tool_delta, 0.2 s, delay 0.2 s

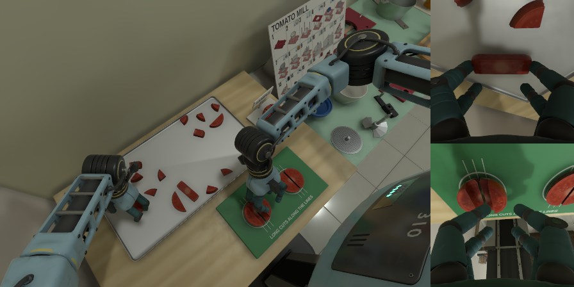R 161 623 118, 30 88 -36, 80 -3 60, 30, tips 19 -23 131, 19 23 132, -19 22 131, -19 -22 131. L -241 659 97, -7 97 -21, 95 0 -32, 71, tips 18 43 131, 19 -45 131, -19 -38 131, -19 36 131. Base. Camera 1554, 2 90 43, 100 -2 0

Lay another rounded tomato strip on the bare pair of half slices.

R588521446505518549499t500500500i500500500m500501500r500499500 L518590461503501515485t500496500i500506500m500501500r500499500 B500500500
